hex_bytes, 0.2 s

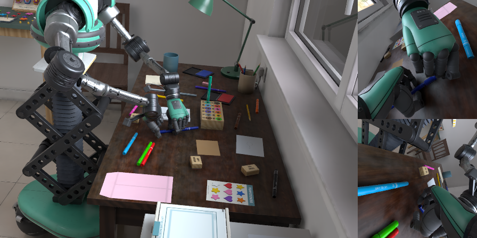R -26 773 1407, 40 90 16, -40 1 92, 10, tips 17 29 106, 18 65 108, 6 43 74, -10 41 66, -21 39 60. L 39 785 1449, 2 100 1, -38 0 93, 5, tips 18 -32 106, 18 -61 106, 7 -43 69, -10 -41 62, -21 -40 56. Base. Camera 780, 3 44 90, 100 -8 0

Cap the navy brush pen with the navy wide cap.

800800800800800800E6C8008008008008008008008008008008008008008008008017FE7EA800800800F158067D17EB80A8307ED800800800803801812800800800800800800
